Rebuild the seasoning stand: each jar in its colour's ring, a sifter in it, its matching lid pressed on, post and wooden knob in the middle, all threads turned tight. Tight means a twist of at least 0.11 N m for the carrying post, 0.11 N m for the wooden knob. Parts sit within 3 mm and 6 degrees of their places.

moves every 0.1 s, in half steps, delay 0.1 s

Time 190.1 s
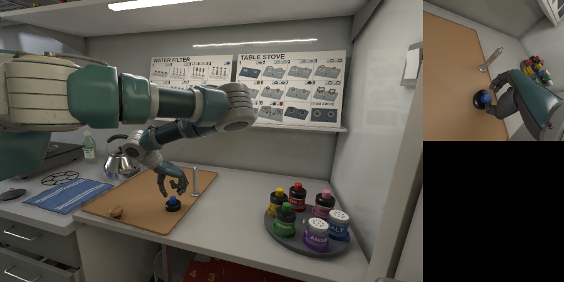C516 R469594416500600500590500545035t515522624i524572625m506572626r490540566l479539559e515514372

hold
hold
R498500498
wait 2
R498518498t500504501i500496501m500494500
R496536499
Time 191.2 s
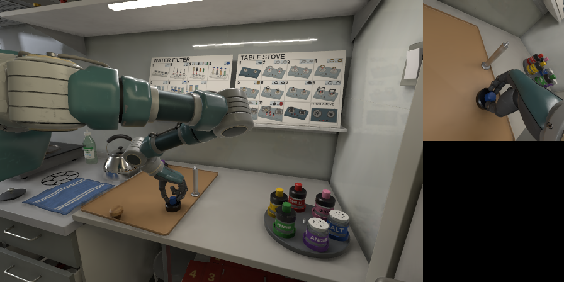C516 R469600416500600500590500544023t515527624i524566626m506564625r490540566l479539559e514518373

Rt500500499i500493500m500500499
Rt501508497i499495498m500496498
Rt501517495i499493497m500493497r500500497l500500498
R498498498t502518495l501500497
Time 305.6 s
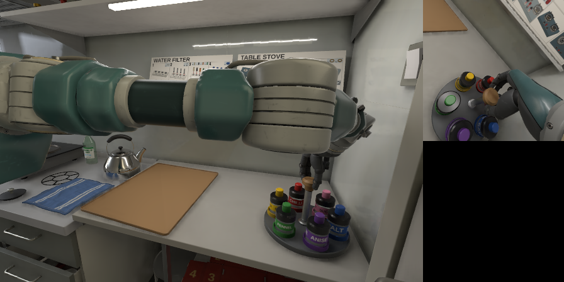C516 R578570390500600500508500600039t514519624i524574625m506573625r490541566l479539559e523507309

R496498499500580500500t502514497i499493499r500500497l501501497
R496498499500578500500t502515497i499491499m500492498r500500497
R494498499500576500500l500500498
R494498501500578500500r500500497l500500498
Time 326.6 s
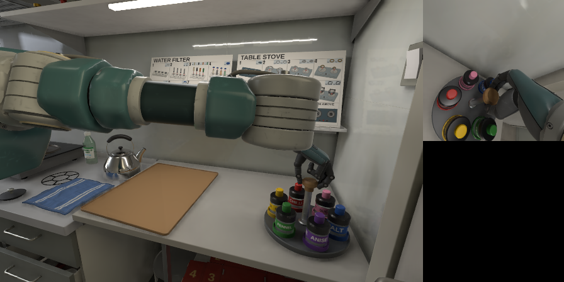C516 R578570389500600500583500444037t515520624i524573625m506572625r490542556l478541551e526511326

R495498497498610498500e494520609
R495498497500610500500
R497498496500604500500
R495500497500588500500
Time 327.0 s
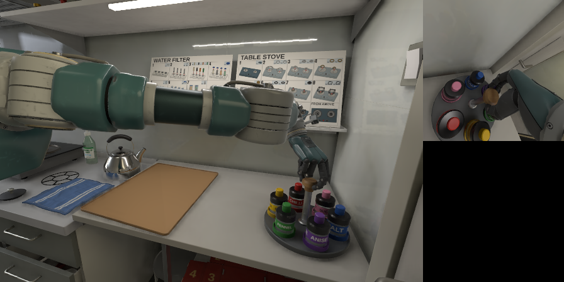C516 R578570389500600500522501402037t514520624i524573625m506572625r490542556l478541551e524515346

R495500497498574500500e473500596
R495500497500562498500
R495500497500538498500
hold
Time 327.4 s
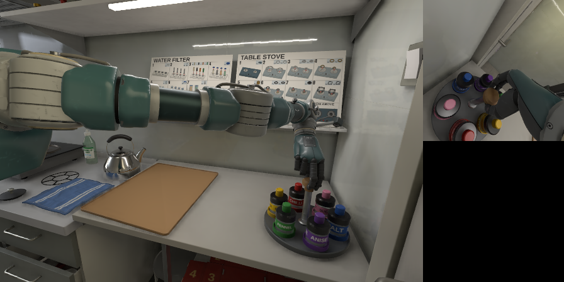C516 R578571390500600500481500402037t514521624i524573625m506572625r490542556l478541551e521514359

R495500497500502500500
hold
hold
Rr500501500
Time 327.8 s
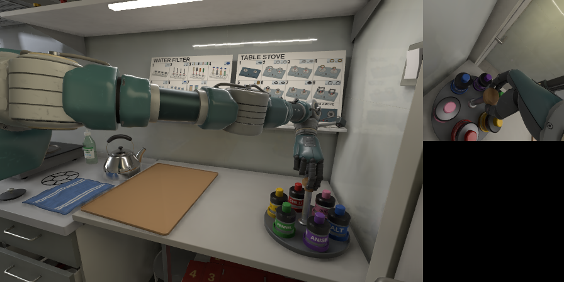C516 R578571390500600500478500403037t514521624i524573625m506572625r490542556l478541551e520514362

R495500495500494500500t501508499i499496499m500496499
R495500497500490500500t500499500i500501500m500501500r500499500e501494496
R497500496500476500500r500499500
R497500496500460500500t500499500i500502500m500502500
R497500495500434500500t500498500i500502500m500502500
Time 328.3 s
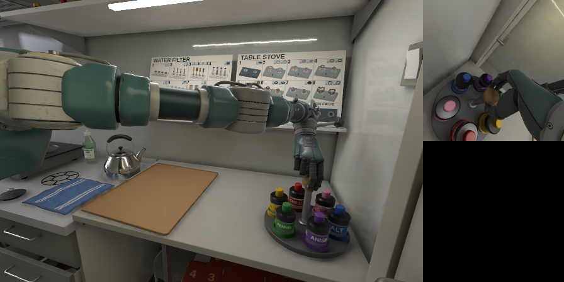C516 R578571390500600500488500401040t515519624i524574625m506574626r490542556l478541551e522513356

R495498497500414500500t500497500i500503500m500503500
R495498497500400500500t500494500i500505500m500506500r500498502l501498502
R496498499500394502500t500496500r500499506l500498505
R496498499500390502500t500498500r500499506l500499504
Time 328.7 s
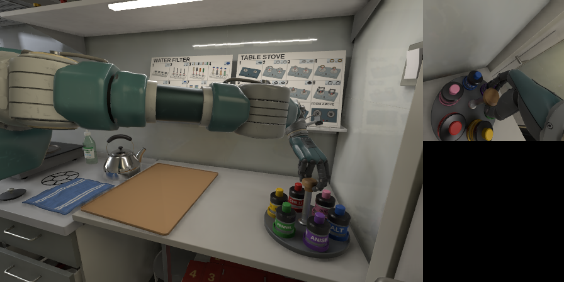C516 R578571389500600499538499408047t515515624i524578625m506578626r490541557l478541551e525512342

R496498499502390502500l500501504
R498498498502390500500r500500502l501500504
R498498498502392500500r500500502l501499504
R498498498502390502500r500500502
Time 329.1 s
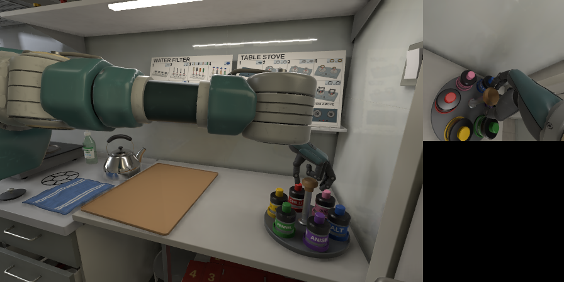C516 R578571389500600500595500469052t515513624i524580625m506581626r490540563l479540558e525508317

R498496498502392502500r500500502
R498496498502398500500r500500502
R498496500502406500500
R500498500502412502500
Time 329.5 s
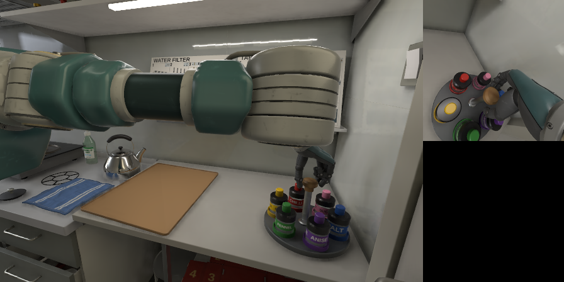C516 R578571389500600499595500532052t515513624i524580625m506581626r490540565l479539560e522504306

R502496500502420502500
R502496498502426502500
R500496500502428500500
R498498500502428500500
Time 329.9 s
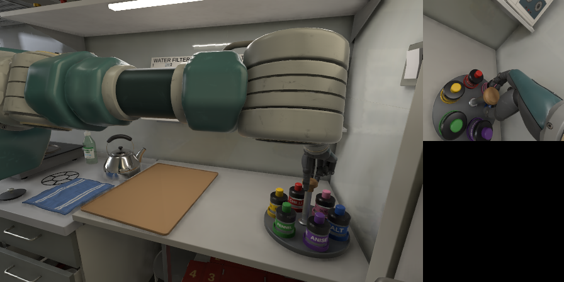C516 R578571389499600499557501582052t515513624i524580625m506581626r490540566l479539560e521503302

R498496500502426500500
R498496498500422500500
R496496501500412500500
R494496501502412500500e519520580
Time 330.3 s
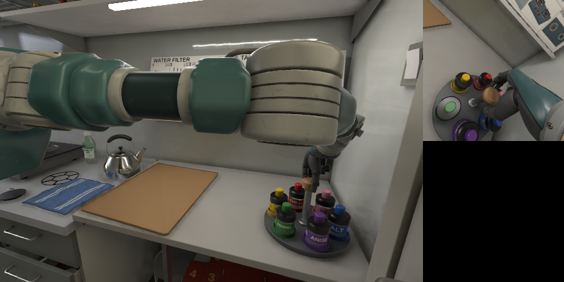C516 R579571389500600499516501599052t515513624i524580625m506581626r490540566l479539560e523505306

R495496503504442499500
R496496499502476500500
hold
hold
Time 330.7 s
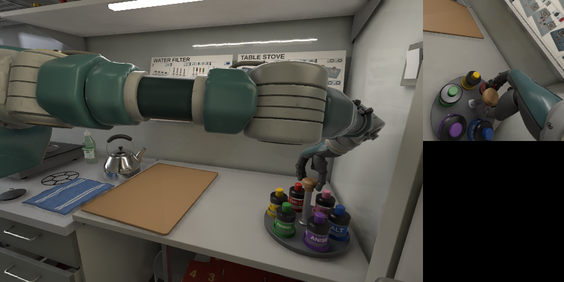C516 R578570390500600501475499597052t515513624i524580625m506581626r490540566l479539560e525507316

Rt500501500i500499500m500499500
R498500500500504500500t500505500i500495500m500495500
R498500498500508500500
R495498497500510500500t500505500i500495500m501494500
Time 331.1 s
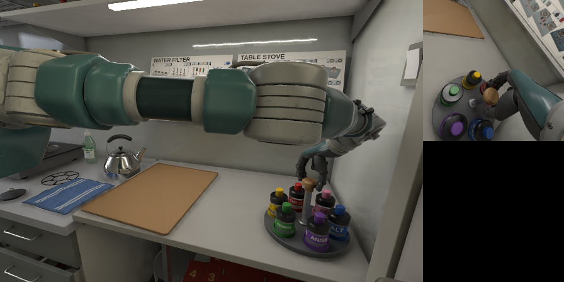C516 R578570389500600500475499597049t515515624i524578625m506579626r490540566l479539560e525507316

R495498497500512498500t500504500i500495500m501494500
R495498497500520498500t500504500i500495500m500494500
R497498496500530500500t501500500i500499500m500499500
R497498496500542500500t501512498i499495499m499494498r500500499l500500499
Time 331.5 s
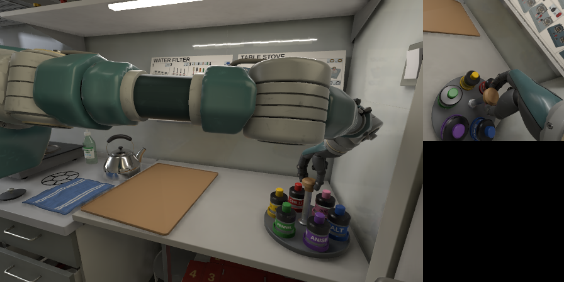C516 R578570390500600500487500599039t514519625i524573626m506573626r490540566l479539560e524506312

R497498496500550500500t503524494i498489497m499489495r500500497l500500497
R497498496500554500500t503531490i498484496m499484494l501500497
R497498496500556500500r500500497
R497498496500556500500t502530491i498482496m500483495r500500497l501501497
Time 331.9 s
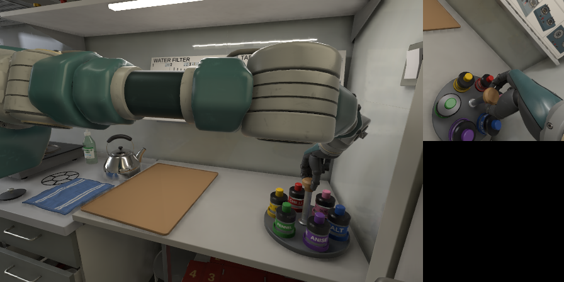C516 R578570389500600500521500598036t515522624i524573625m505572625r490540563l479539557e522503305

R498498498500554500500r500500497
R498498498500554500500r500500497l500500498
R495498497498556500500t502530490i498483496m500484494r500500497l500500498
R495498497498556500500
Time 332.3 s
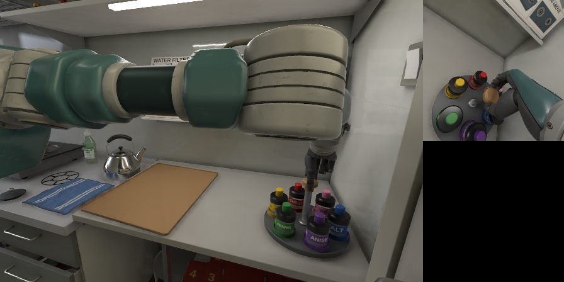C516 R578570389500600500552500586036t515522624i524573625m506572626r490540560l479540554e521502302

R496498499500556500500
R496498499500554500500r500501498l500501499
R498498498500556498500
R498498498500556498500
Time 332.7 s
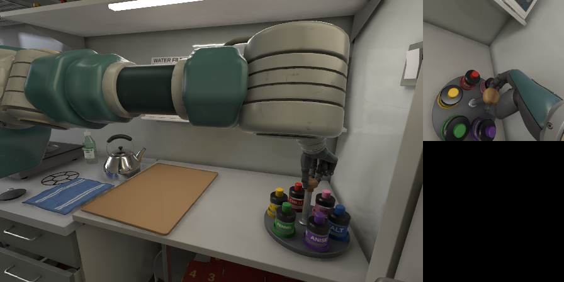C516 R578570389500600500582500557036t515522624i525572625m506572626r491540557l479540552e522502303

R497498496500556500500r499501499l500501499
R497498496500556500500
R497498496498554500500
R497498496498542500500t505531490r500502499
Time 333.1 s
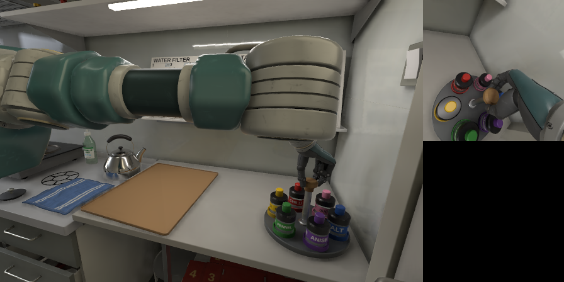C516 R578570389500600501598499522036t513521624i525572625m506572626r490541556l478541551e523504308

R497498496500528500500
R497498496500520500500
R497498496500518500500
R497498496500518500500
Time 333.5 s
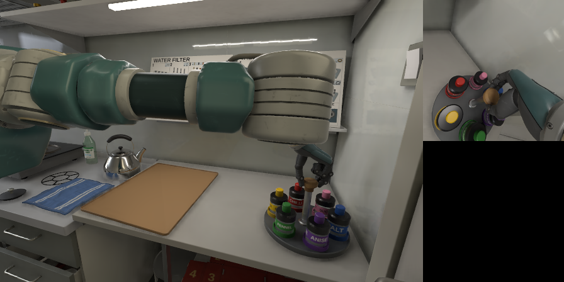C516 R578570390500600500600500502036t512521624i525572625m507572626r490543556l478542551e524506311

R498498498500496500500t507531490
hold
hold
hold
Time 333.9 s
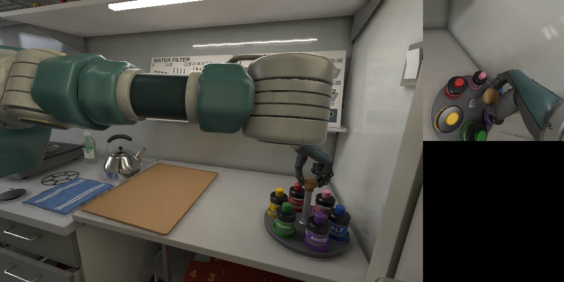C516 R578570389500600500600500502036t515521624i525572625m506572625r490543556l478542551e524506311

hold
R496496499t504523494i497488497m500489496
R498494498t501507499i499497499m500497499
R498492498t500499500i500501500m500501500
R496488499t500499500m500501500
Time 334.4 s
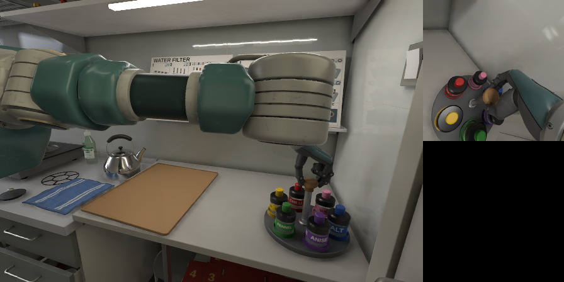C516 R578570389500600500600500503038t515520624i525573625m507572625r490543556l478542551e524506311

R496476499t500499500i500502500m500502500
R494464499500498500500t500499500i500502500m500502500
R485442497500490500500t500494500i500505500m500506500r500499502l500499501
R474424491500478500500t500490500i500510500m500510500r500498504l500499503
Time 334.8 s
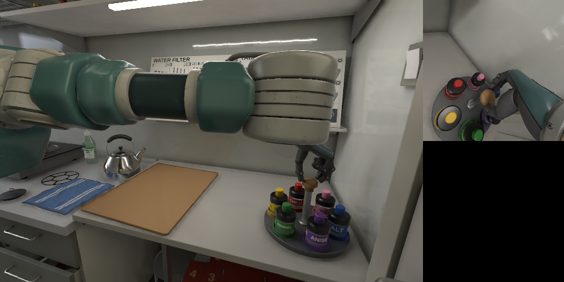C516 R577563389500600500600500505045t514517625i525576626m507576626r490543556l478541551e523504309

R453420481500472500500t500487500i499514500m500514500r500499503l500499503
R433432475500470500500t501486500i499515500m500515500r500499506l501499505
R419452472500470500500
R417474473500474500500r500500504l500500503
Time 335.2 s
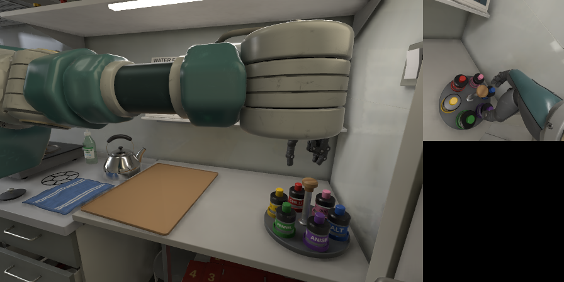C516 R568551386501600500597499522075t515502625i524592626m507592626r490541562l478540556e521500301

R436494479500484502500r500500502l500500502
R460508486r500500502
R483512495500498502500
Rr500499501l500500501
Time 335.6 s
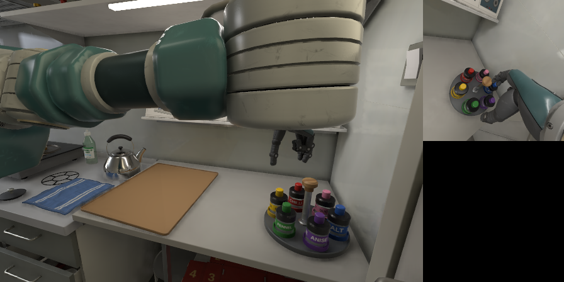C516 R557550382500600501595500532081t515499625i524595626m507595626r490541565l478540559e517497292

R498500498
hold
hold
hold
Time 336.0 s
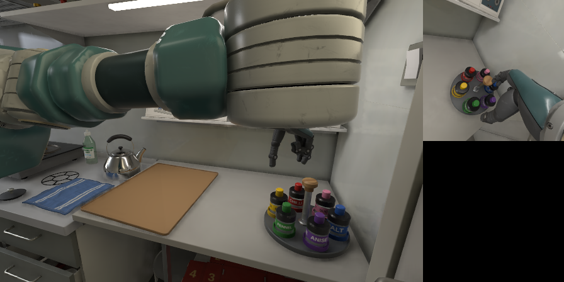C516 R557550382500600501595500532081t515499625i524595626m507595626r490540566l478540559e516496292

hold
hold
hold
hold
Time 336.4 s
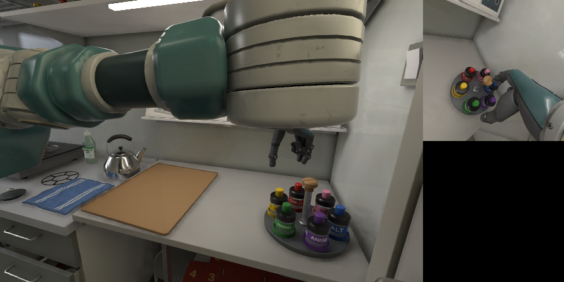C516 R557550382500600500595500532081t515499625i524595626m507595626r490540566l478540559e516496292

hold
hold
hold
hold
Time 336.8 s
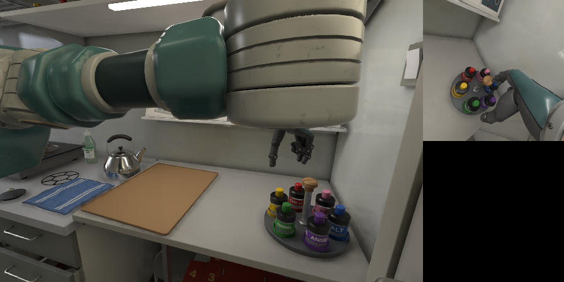C516 R557550382500600501595500532081t515499625i524595626m507595626r490540566l478540559e516496292

done
